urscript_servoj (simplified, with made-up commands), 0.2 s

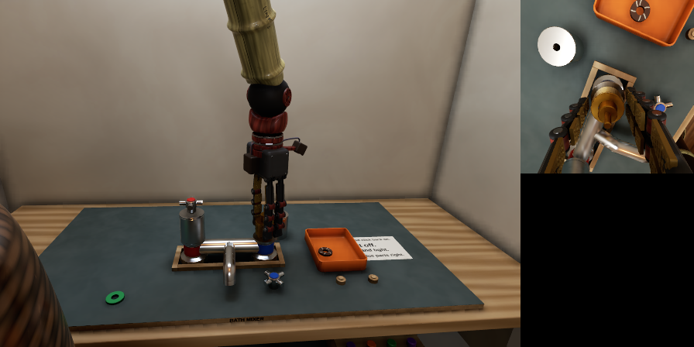R joints 20 43 35 72 1 29 -149, 622 -218 102, 1 0 -100, -78 -62 -1, 53. Torso joints 417. Base. Camera -3 -287 448, 93 12 -34, 14 -99 3
servoj([0.3558, 0.7451, 0.6115, 1.2594, 0.0098, 0.5111, -2.6036])
rq_move(152)
set_torso([0.417])
set_base([0.000, 0.000, 0.0000])

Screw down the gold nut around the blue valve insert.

servoj([0.3579, 0.7476, 0.6097, 1.2562, 0.0158, 0.5167, -2.9337])
set_base([0.000, 0.000, 0.0001])
